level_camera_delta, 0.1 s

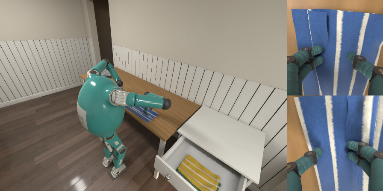R 96 842 1035, 13 98 12, -69 18 -70, 46, tips 0 -33 146, 12 30 146, -12 31 146. L -213 843 1266, 12 98 12, 69 -17 70, 45, tips 0 32 146, 12 -31 146, -12 -30 146. Base. Camera 1666, 2 52 85, 100 -5 0

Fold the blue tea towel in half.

R501502501499500501492t500505500i500496500m500496500 L499505500499500501492t500495500i500504500m500504500 B500500500
